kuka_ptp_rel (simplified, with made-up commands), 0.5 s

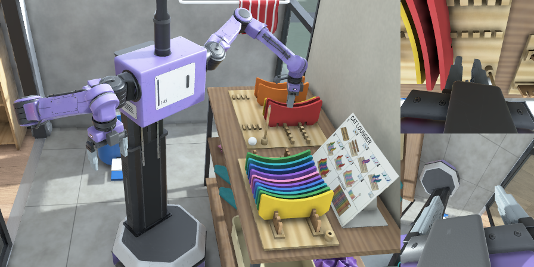R joints 79 101 129 122 -12 -147 85, 329 -429 419, 0 0 -100, 0 -100 0, 94. L joints 55 119 99 107 -59 -75 52, 270 606 182, 0 0 -100, 68 -73 0, 20. Torso joints 831. Base. Camera 1233 -913 1244, -58 56 -59, 67 74 4

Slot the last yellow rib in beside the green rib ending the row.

R: PTP_REL {A1 0.15, A2 0.06, A3 -0.33, A4 -0.10, A5 -0.35, A6 0.32, A7 -0.46}
L: PTP_REL {A1 0.03, A2 0.39, A3 -0.06, A4 0.41, A5 -0.11, A6 0.10, A7 0.03}
SET_base({forward 0.0, left 0.0, turn_left 10.47})
